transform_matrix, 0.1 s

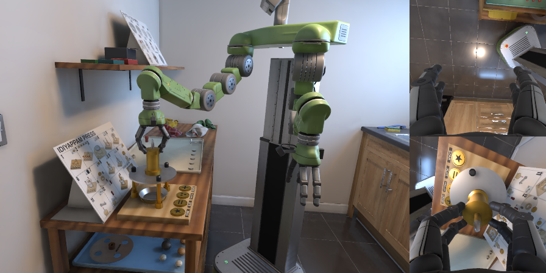R 650 -33 1081, -2 -2 -100, 95 -32 -1, 42, tips 19 -29 146, 18 29 146, -18 28 146, -18 -29 146. L 357 411 1026, 0 0 -100, -61 -79 0, 126, tips 18 74 147, 18 -74 146, -18 -74 147, -18 74 147. Base. Camera 1027 808 1378, -57 -78 -26, -81 58 4
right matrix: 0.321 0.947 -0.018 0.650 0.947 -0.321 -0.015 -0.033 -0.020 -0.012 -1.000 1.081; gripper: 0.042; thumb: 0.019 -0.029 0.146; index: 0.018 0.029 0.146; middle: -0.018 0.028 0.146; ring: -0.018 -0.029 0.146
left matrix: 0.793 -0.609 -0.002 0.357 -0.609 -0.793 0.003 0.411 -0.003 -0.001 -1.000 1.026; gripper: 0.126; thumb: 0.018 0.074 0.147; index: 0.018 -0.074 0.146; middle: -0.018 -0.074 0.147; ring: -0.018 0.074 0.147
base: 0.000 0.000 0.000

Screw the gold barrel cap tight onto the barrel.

right matrix: 0.320 0.947 -0.019 0.651 0.947 -0.320 -0.016 -0.033 -0.021 -0.013 -1.000 1.082; gripper: 0.027; thumb: 0.019 -0.027 0.146; index: 0.019 0.026 0.146; middle: -0.018 0.026 0.146; ring: -0.018 -0.026 0.146
left thumb: 0.018 0.074 0.146; index: 0.018 -0.075 0.146
